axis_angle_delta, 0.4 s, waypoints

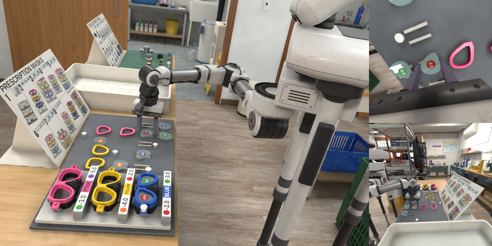R 673 -50 30, -1 0 -100, 96 26 -1, 48. Base. Camera 252 901 619, 25 -85 -46, -94 -33 11

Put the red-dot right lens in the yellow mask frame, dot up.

position: -0.5 4.2 3.4; rotation: 0.00 -1.00 0.01 0.5; gripper: 4.3
base: 0.0 0.0 0.0
